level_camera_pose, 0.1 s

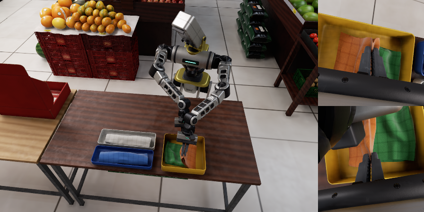R 151 1064 757, 2 84 -54, -100 6 6, 5. L 142 1064 645, -16 83 -53, -98 -8 16, 4. Base. Camera 1159, 0 72 69, 100 0 0
R538766439502584446400506506005 L535766411484583447402492516004 B500500500

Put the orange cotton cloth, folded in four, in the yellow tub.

R537767440501584446400506507007 L534767411483583447402491517000
